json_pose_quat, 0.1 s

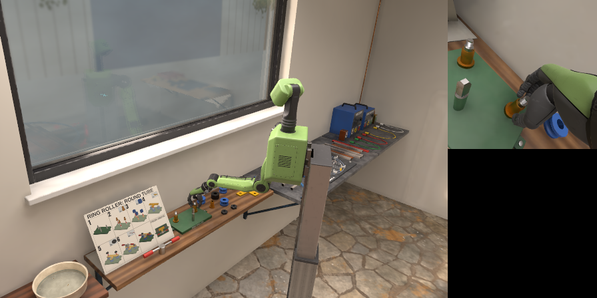R 551 -244 61, 3 -1 -100, 98 -22 3, 32, tips 15 23 124, 24 71 125, 6 70 125, -10 40 65. Base. Camera 9 1526 1243, 19 -90 -40, -97 -23 5
{"arm": {"position": [0.551, -0.244, 0.061], "rotation": [0.011, 0.780, 0.626, 0.009], "gripper": 0.032, "thumb": [0.015, 0.023, 0.124], "index": [0.024, 0.071, 0.125], "middle": [0.006, 0.070, 0.125], "ring": [-0.010, 0.040, 0.065]}, "base": [0.000, 0.000, 0.000]}

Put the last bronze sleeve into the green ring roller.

{"arm": {"position": [0.550, -0.244, 0.083], "rotation": [0.013, 0.787, 0.616, 0.024], "gripper": 0.033, "thumb": [0.015, 0.022, 0.124], "middle": [0.006, 0.072, 0.125], "ring": [-0.010, 0.040, 0.066]}}
